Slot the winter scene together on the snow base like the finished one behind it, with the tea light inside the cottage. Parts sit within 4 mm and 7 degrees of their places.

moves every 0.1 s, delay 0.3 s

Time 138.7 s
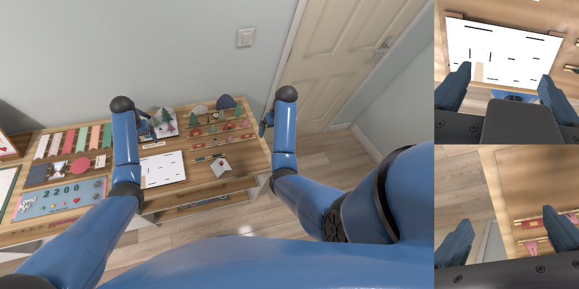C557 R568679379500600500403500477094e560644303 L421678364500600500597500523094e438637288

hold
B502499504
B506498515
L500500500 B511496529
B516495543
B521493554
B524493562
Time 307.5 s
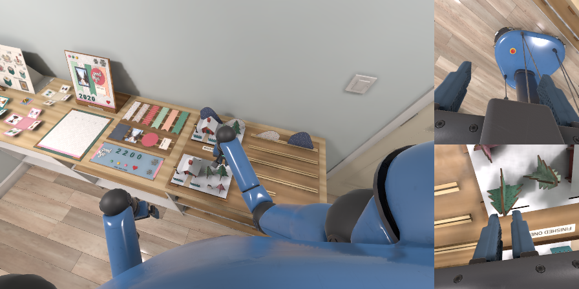C557 R513701352500600501404500530018e545654279 L434692285500600500597500523094e457654211

R547486521499518500500
R547488520499519500500
R546489519500519499500
R544490518500518499500
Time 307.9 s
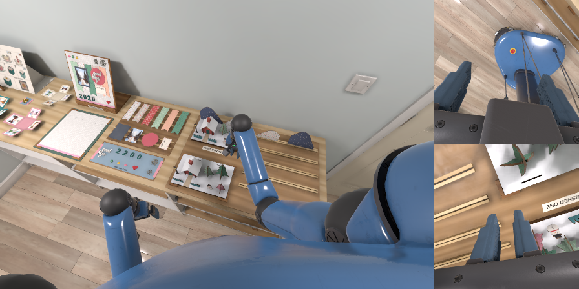C557 R529692358499600501412499548028e548653282 L434692285500600500597500523094e457654211

R543490518500518499500
R542490518500519499500
R542490518500519500500
R542490517500518500500
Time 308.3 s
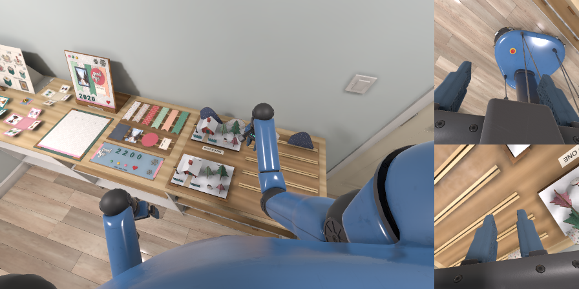C557 R549687367500600500429500571030e553651289 L434692285500600500597500523094e457654211

R542491517500518500500
R541491517500518499500
R541491517500519499500
R542491518501519500500
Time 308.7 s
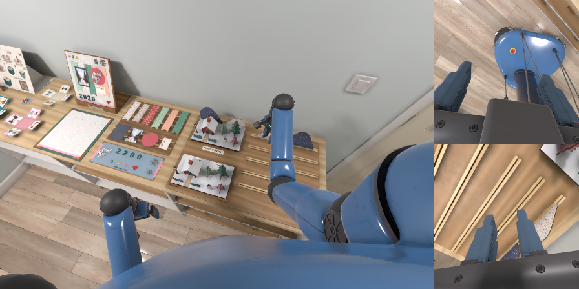C557 R567683375499600500452500588030e559647298 L434692285500600500597500523094e457654211

R543491518501518500500
R544491518500518499500
R545492519500519499500
R545492520500518500500
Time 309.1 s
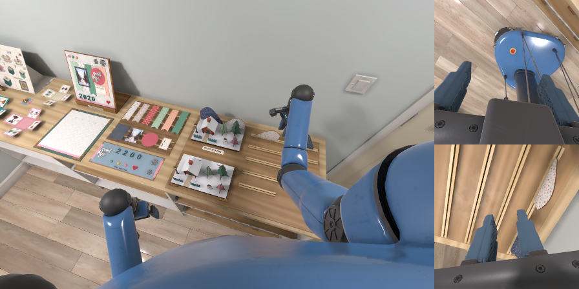C557 R586679383499600500479500598030e567641306 L434692285500600500597500523094e457654211

R545493519500517500500
R543494518501516500500
R537496515501514500500
R530497512500511499500
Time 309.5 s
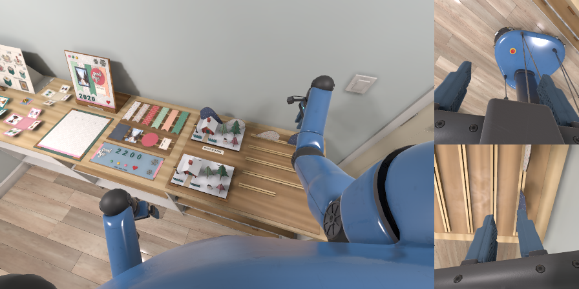C557 R606676391499600500507500600030e577631316 L434692285500600500597500523094e457654211

R520499509500507499500
R512500506501504500500
R506500503
hold
